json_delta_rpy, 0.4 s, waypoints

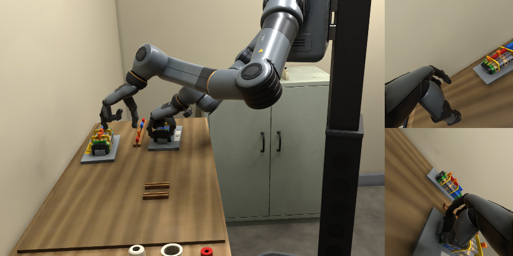R 499 157 59, 20 -22 -95, 96 22 15, 25, tips 13 19 122, 26 76 125, 6 45 63, -14 43 56. L 515 397 173, 1 0 -100, -87 -49 -1, 46, tips 16 -3 123, 27 -89 125, 6 -44 74, -13 -40 66. Base. Camera -106 1371 546, 35 -88 -33, -93 -35 -5

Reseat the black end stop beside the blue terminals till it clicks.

{"right": {"position": {"x": 0.5, "y": -4.4, "z": -30.6}, "rotation": {"roll": -0.4, "pitch": 0.0, "yaw": 0.4}, "grip": 0.00, "thumb": {"thumb_x": 7.3, "thumb_y": 36.1, "thumb_z": -10.5}, "index": {"index_x": -3.4, "index_y": -41.3, "index_z": -16.3}, "middle": {"middle_x": 0.0, "middle_y": -0.1, "middle_z": -0.3}, "ring": {"ring_x": 0.2, "ring_y": -0.6, "ring_z": 0.7}}, "left": {"position": {"x": 2.6, "y": 0.5, "z": -0.5}, "rotation": {"roll": -0.4, "pitch": -0.1, "yaw": 0.1}, "grip": 0.49, "thumb": {"thumb_x": 0.1, "thumb_y": -0.1, "thumb_z": 0.0}, "index": {"index_x": 0.0, "index_y": 0.0, "index_z": -0.1}, "middle": {"middle_x": 0.0, "middle_y": 0.0, "middle_z": 0.1}, "ring": {"ring_x": -0.1, "ring_y": 0.1, "ring_z": -0.3}}}
